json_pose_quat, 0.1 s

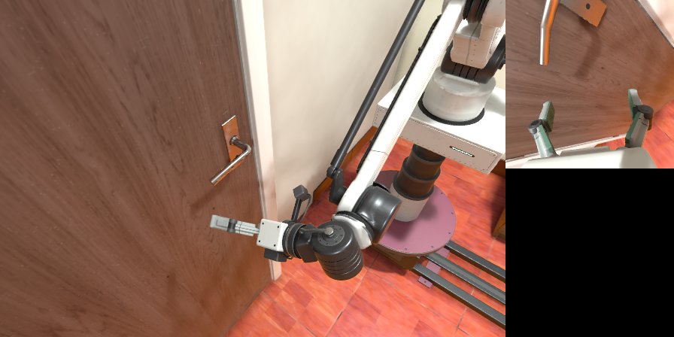R 816 -191 983, 16 -89 -43, -59 26 -76, 126. Camera 1010 116 1587, -43 -49 -76, -67 73 -10
{"arm": {"position": [0.816, -0.191, 0.983], "rotation": [0.103, 0.309, -0.787, 0.524], "gripper": 0.126}}

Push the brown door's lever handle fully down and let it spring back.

{"done": true}
